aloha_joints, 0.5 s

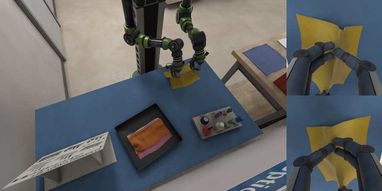R joints -34 -6 114 -25 -78 -140, 427 -40 896, -2 0 -100, -99 12 2, 0, tips 0 -7 143, 12 6 145, -12 7 145. L joints -19 -11 118 -13 -71 -160, 436 125 896, -2 0 -100, 100 2 -2, 0, tips 0 7 143, 12 -8 145, -12 -7 145. Torso joints 688. Base. Camera 902 -486 1738, -44 17 -88, 41 91 -3
[-0.329, -0.190, 2.066, -0.232, -1.236, -2.790, 0.00, 0.000, 0.007, 0.143, 0.012, -0.008, 0.145, -0.012, -0.007, 0.145, -0.593, -0.101, 1.982, -0.436, -1.354, -2.451, 0.00, 0.000, -0.007, 0.143, 0.012, 0.006, 0.145, -0.012, 0.007, 0.145, 0.688, 0.000, 0.000, 0.000]

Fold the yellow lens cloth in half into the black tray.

[-0.330, -0.186, 2.079, -0.232, -1.253, -2.793, 0.00, 0.000, 0.005, 0.142, 0.012, -0.006, 0.144, -0.012, -0.004, 0.144, -0.595, -0.097, 1.992, -0.435, -1.369, -2.457, 0.00, 0.000, -0.004, 0.142, 0.012, 0.004, 0.144, -0.012, 0.004, 0.144, 0.688, 0.000, 0.000, 0.000]
